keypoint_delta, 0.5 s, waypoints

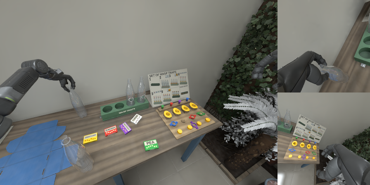R 440 163 295, 0 100 0, 9 0 100, 52, tips 15 13 124, 24 80 125, 7 80 125, -10 40 66, -21 39 59. L -469 378 554, 0 100 -1, -15 -1 -99, 22, tips 15 -29 124, 23 -66 125, 7 -66 125, -10 -41 57, -22 -41 52. Base. Head 0 36. Camera 645, 0 59 81, 100 0 0

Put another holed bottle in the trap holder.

R500500500500500504500500495t500500500i500500500m500500500r500500500l500500499 L499501498514500518486500487t500490498i499505499m500506498r500500500l500499499 B500500500 E501500
